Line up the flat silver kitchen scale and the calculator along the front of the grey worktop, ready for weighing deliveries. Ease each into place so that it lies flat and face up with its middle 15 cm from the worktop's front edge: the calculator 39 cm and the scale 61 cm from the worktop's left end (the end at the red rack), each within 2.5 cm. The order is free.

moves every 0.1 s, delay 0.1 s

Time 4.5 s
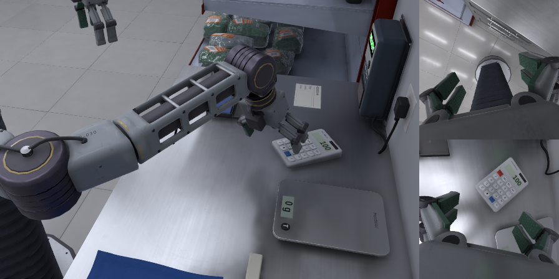C538 R539643435534590527575491435112e435602363 L429607497499600501554501416112e350565559

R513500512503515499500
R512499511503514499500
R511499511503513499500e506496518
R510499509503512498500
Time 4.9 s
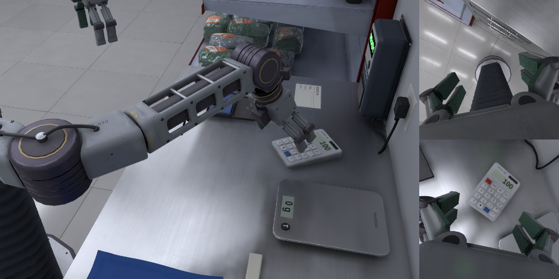C538 R545644440540589523559494420112e438602370 L429607497499600501554501416112e350565558

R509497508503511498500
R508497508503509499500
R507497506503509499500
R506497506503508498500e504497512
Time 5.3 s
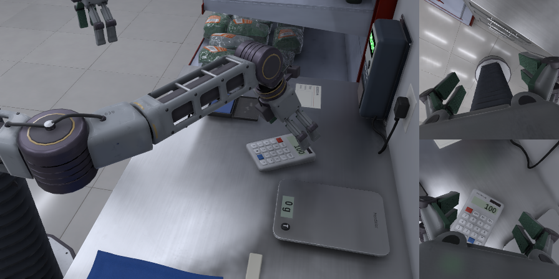C538 R550644443545587520547497412112e440600375 L429607497499600501554501416112e350566558

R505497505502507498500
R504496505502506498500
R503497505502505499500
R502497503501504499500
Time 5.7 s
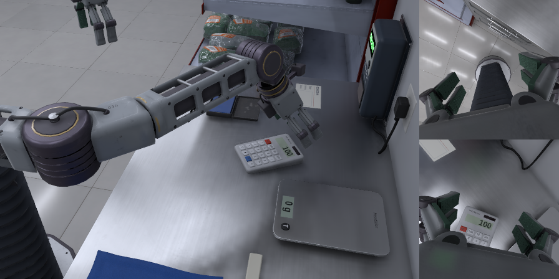C538 R552643445549585519537499407112e440599378 L429607497499600501554501416112e350565558

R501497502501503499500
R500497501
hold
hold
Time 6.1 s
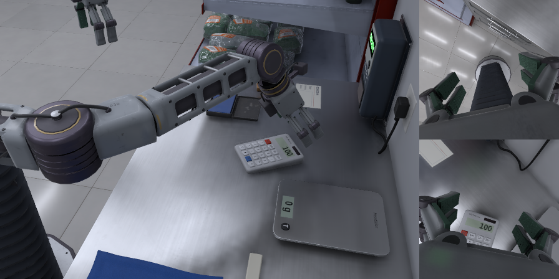C538 R554643446550585518534500406112e441599379 L429607497499600501554501416112e350565558

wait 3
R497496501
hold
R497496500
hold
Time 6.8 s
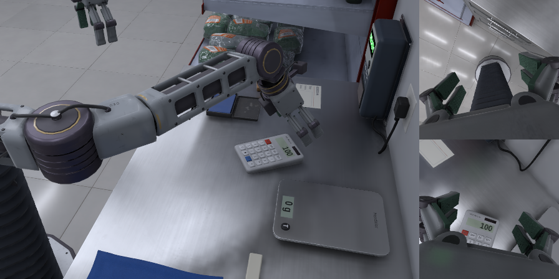C538 R553643446550585518534500406112e441599379 L429607497499600501554501416112e350565558

hold
hold
R489501499500501500500
R480504498500502500500
R472511495500503500500
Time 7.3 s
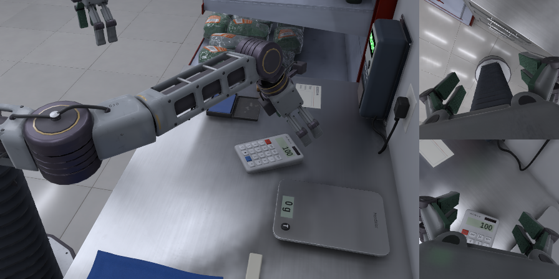C538 R552643446550585518534500406112e440599377 L429607497499600501554501416112e350565558

R469517495500503500500
R475521495500503500500
R485520497500502500500
R492517499
